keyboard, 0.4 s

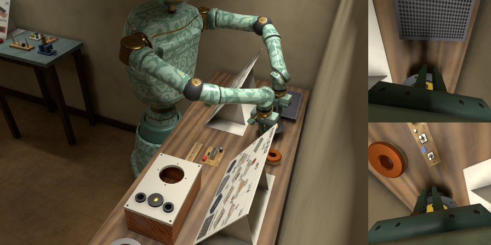R 365 903 1073, 18 98 9, -79 9 60, 14. L 445 900 1191, 9 99 -6, 82 -11 -56, 15. Base. Camera 963, 0 62 78, 100 0 0

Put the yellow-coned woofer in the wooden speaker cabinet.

R> r34 s1 x1 L> r34 x1
